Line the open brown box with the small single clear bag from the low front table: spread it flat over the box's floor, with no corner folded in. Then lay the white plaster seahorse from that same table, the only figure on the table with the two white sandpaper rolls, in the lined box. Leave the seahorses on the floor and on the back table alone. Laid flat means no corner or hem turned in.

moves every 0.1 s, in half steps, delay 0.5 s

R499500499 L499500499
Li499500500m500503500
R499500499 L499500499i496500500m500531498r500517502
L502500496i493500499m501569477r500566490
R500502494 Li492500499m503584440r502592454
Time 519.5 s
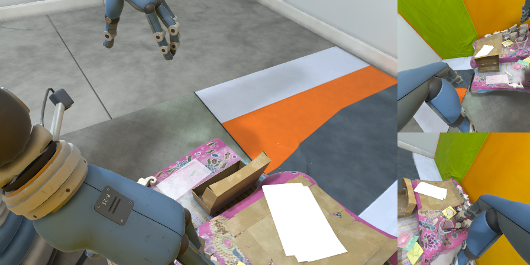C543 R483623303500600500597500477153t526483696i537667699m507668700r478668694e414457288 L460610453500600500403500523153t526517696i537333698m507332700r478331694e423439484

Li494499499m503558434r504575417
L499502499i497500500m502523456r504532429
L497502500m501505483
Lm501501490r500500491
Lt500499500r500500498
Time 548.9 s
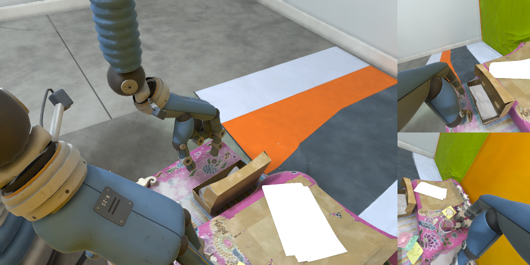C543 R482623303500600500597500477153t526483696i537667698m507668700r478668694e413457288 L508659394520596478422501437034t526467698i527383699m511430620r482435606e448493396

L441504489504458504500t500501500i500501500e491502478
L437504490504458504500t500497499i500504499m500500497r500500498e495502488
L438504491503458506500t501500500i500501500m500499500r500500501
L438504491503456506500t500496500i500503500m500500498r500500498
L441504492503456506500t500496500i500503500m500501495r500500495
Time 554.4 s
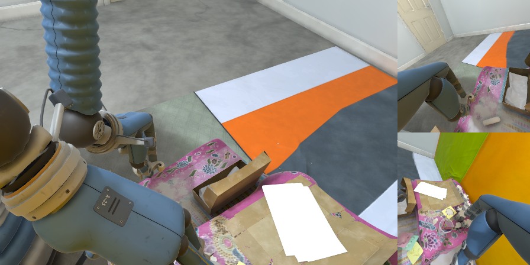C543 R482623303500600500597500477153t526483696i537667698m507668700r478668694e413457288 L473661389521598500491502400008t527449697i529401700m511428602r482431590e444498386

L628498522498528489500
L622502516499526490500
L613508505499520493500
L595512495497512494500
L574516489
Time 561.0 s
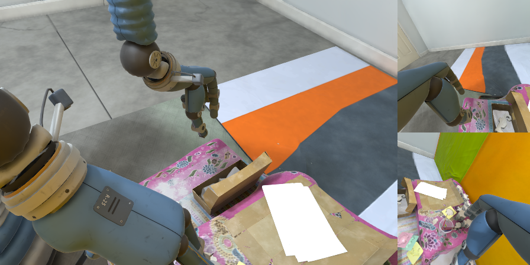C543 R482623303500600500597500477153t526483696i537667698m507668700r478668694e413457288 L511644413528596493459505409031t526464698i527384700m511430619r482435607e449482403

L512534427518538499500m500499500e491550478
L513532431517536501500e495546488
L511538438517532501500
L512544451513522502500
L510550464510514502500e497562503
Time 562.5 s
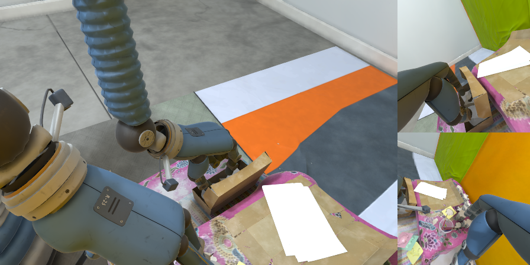C543 R482623303500600500597500477153t526483696i537667698m507668700r478668694e413457288 L518668383522597510419524446027t526463698i527388700m511430619r482436607e443512387

hold
hold
L499504501
L500506500
L500508500
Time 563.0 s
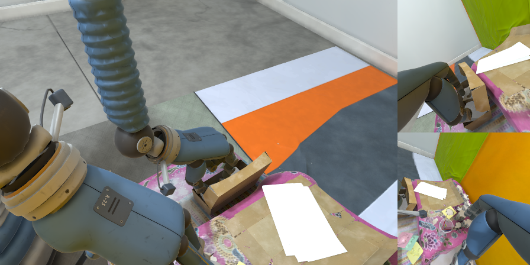C543 R482623303500600500597500477153t526483696i537667698m507668700r478668694e413457288 L517672384523597509419524446027t526463698i527388700m511430619r482436607e442516387

hold
L500488500
L499468501
L497440503
L491426511t500503500i499496500
L479418533497500500500t500512500i499488500
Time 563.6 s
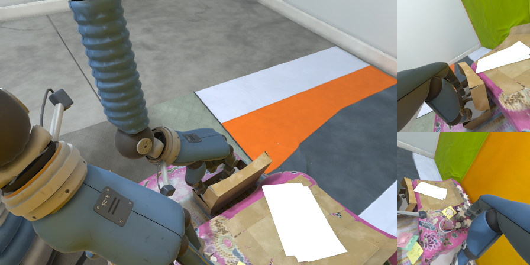C543 R482623303500600500597500477153t526483696i537667698m507668700r478668694e413457288 L517673383523597509419524446027t526463698i527388700m511430619r482436607e442517388

L462420559496500498500t500515500i499485500
L447424581492502497500
L437428595492502497500
L434432597490502495500
L439436596492500497500
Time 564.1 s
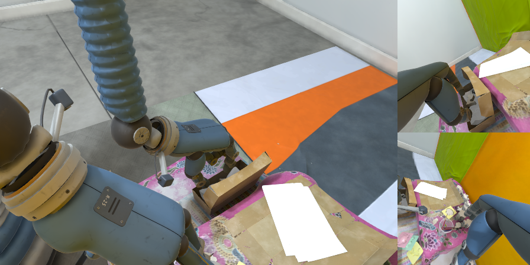C543 R482623303500600500597500477153t526483696i537667698m507668700r478668694e413457288 L517663384524597509419525447031t526464698i527385700m511430619r482436607e443509387

L448450580493500498500
L462462559496500498500
L476480536
hold
hold
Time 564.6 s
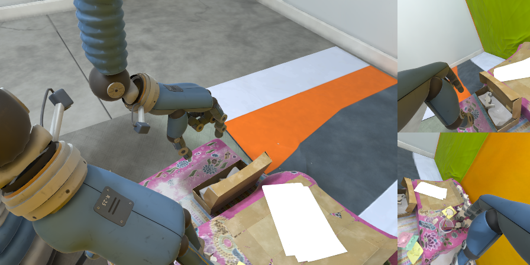C543 R482623303500600500597500477153t526483696i537667698m507668700r478668694e413457288 L506647400528596503419525447051t527478698i526372700m511430619r482436607e447489394

hold
hold
hold
hold
hold
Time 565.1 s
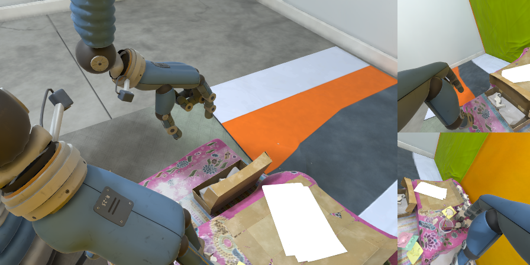C543 R482623303500600500597500477153t526483696i537667698m507668700r478668694e413457288 L500641409529596500419525447051t526478698i526372700m511430619r482436607e449481401

hold
hold
hold
hold
hold
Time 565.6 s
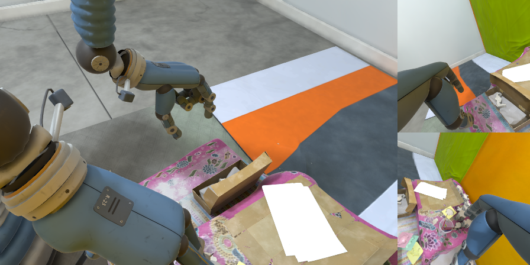C543 R482623303500600500597500477153t526483696i537667698m507668700r478668694e413457288 L500641409529596501419525446051t526478698i526372700m511430619r482436607e449481401

hold
hold
hold
hold
hold
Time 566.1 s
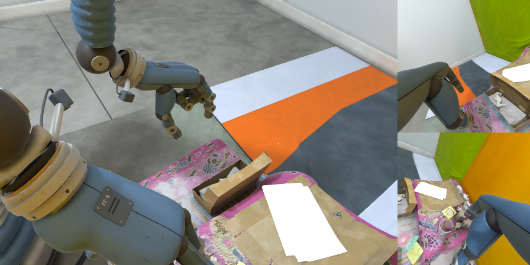C543 R482623303500600500597500477153t526483696i537667698m507668700r478668694e413457288 L500641409529596501419525446051t526478698i526372700m511430619r482436607e449481401

done
